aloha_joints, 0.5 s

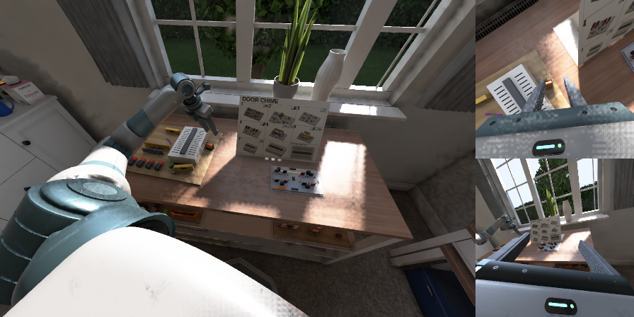R joints -36 25 76 131 -50 77 -26, 280 -444 315, 77 63 -7, 57 -73 -38, 128. L joints 30 56 -14 109 -115 99 21, 584 453 144, 29 -11 -95, -9 -99 9, 48. Torso joints 689. Base. Head 30 50. Camera 119 38 651, 56 32 -76, 49 -87 0
[0.526, 0.978, -0.239, 1.904, -2.009, 1.732, 0.373, 0.37, -0.622, 0.434, 1.334, 2.289, -0.870, 1.342, -0.447, 1.00, 0.689, 0.000, 0.000, 0.000, 0.516, 0.865]

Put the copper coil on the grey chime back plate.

[0.527, 0.973, -0.296, 1.868, -2.133, 1.754, 0.470, 0.37, -0.622, 0.433, 1.334, 2.288, -0.870, 1.342, -0.448, 1.00, 0.689, 0.000, 0.000, -0.001, 0.514, 0.865]
